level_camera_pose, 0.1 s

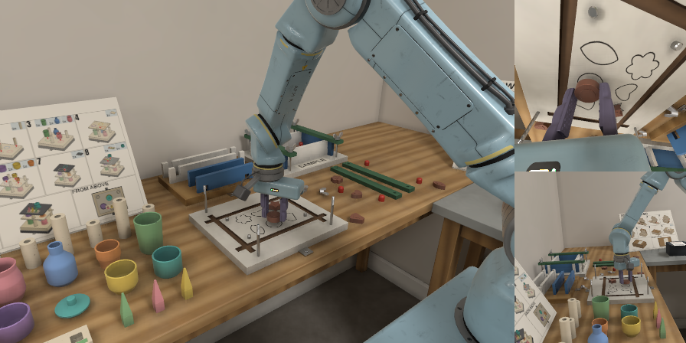R 21 406 725, 0 100 0, -91 0 41, 32. Camera 1251, 0 39 92, 100 1 0
R505601431500600500409500541032

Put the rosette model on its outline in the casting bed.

R505602431500600500409500541029
